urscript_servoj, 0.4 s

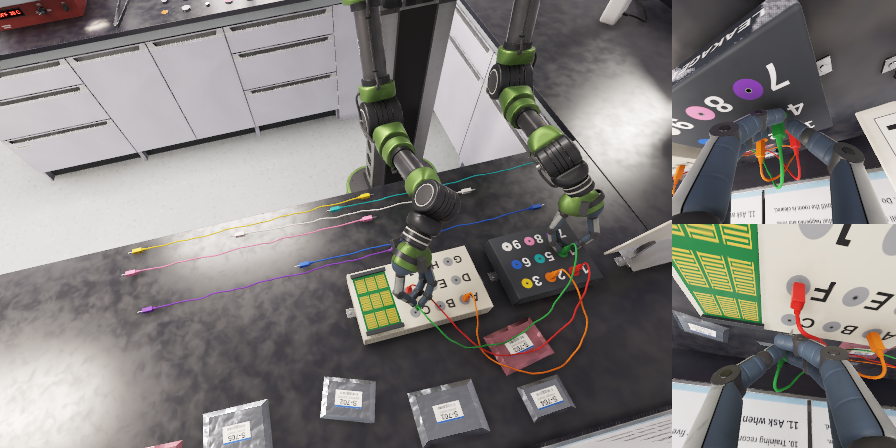R joints -2 22 86 137 71 90, 733 -276 106, 54 -1 -84, -20 97 -15, 0, tips 0 -6 144, 12 -1 143, -12 9 145. L joints -13 14 93 140 65 85, 688 147 72, 52 -14 -85, 50 85 17, 10, tips 0 12 144, 12 -7 144, -12 -23 147. Torso joints 653. Base. Camera 972 -470 920, -51 7 -86, 24 97 -6
servoj([-0.0323, 0.3914, 1.5036, 2.3847, 1.2413, 1.5670]) # right
rq_move(255) # right
set_thumb([0.000, -0.006, 0.144]) # right
set_index([0.012, -0.001, 0.143]) # right
set_middle([-0.012, 0.009, 0.145]) # right
servoj([-0.2217, 0.2407, 1.6190, 2.4361, 1.1290, 1.4763]) # left
rq_move(235) # left
set_thumb([0.000, 0.012, 0.144]) # left
set_index([0.012, -0.007, 0.144]) # left
set_middle([-0.012, -0.023, 0.147]) # left
set_torso([0.653])
set_base([0.000, 0.000, 0.0000])

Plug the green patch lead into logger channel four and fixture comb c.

set_thumb([0.000, 0.006, 0.137]) # right
set_index([0.012, -0.005, 0.141]) # right
set_middle([-0.012, 0.000, 0.142]) # right
servoj([-0.2237, 0.2496, 1.6531, 2.4623, 1.1673, 1.4518]) # left
rq_move(214) # left
set_thumb([0.000, 0.018, 0.144]) # left
set_index([0.012, -0.017, 0.146]) # left
set_middle([-0.012, -0.018, 0.147]) # left
set_base([0.000, 0.000, 0.0002])
